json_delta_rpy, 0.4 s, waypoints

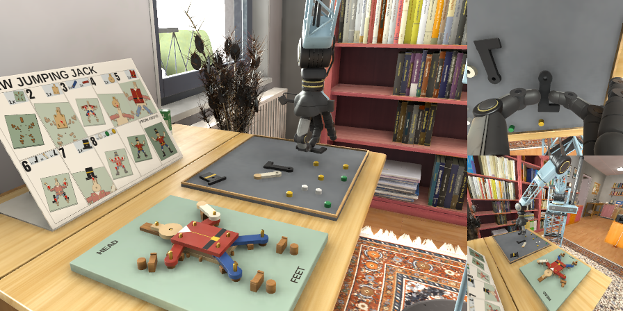R 427 -370 49, -2 -2 -100, -77 -64 3, 12, tips 0 -20 158, 30 118 163, 0 16 160, -30 116 165. Base. Camera 931 579 421, -25 -90 -35, -96 28 -1

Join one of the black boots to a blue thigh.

{"arm": {"position": {"x": 55.9, "y": 85.1, "z": 26.1}, "rotation": {"roll": 0.0, "pitch": -0.1, "yaw": 1.2}, "grip": 0.06, "thumb": {"thumb_x": 0.0, "thumb_y": 1.2, "thumb_z": -0.7}, "index": {"index_x": 0.0, "index_y": -0.2, "index_z": -0.5}, "middle": {"middle_x": 0.0, "middle_y": -1.2, "middle_z": -0.9}, "ring": {"ring_x": 0.0, "ring_y": 4.3, "ring_z": -4.0}}}
